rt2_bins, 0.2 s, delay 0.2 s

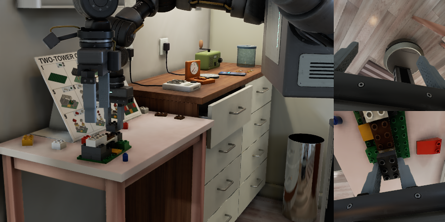R 572 -148 75, 0 0 -100, 95 -32 0, 30. L 516 321 238, 0 0 -100, 0 -100 0, 110. Base. Camera 327 1155 441, 6 -97 -24, -100 -7 1

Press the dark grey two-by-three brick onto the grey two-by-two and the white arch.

0 128 129 126 127 128 128 255 128 128 128 128 128 128 0 128 128 128
